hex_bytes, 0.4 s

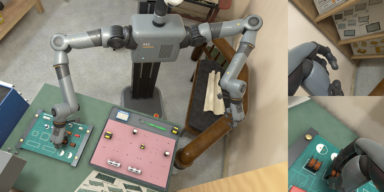R -358 1116 311, 3 100 1, -32 2 -95, 15, tips 17 30 124, 25 60 125, 6 62 124, -13 42 57. L 562 981 415, 0 100 -1, -36 1 93, 11, tips 17 -28 107, 26 -65 109, 6 -44 75, -13 -40 66. Base. Camera 1164, 7 87 49, 100 -8 0

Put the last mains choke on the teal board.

7FB808830800800800FEC800800800800800800800800800800800800800800800800800800E34800800800800800800800800800800800800800800800
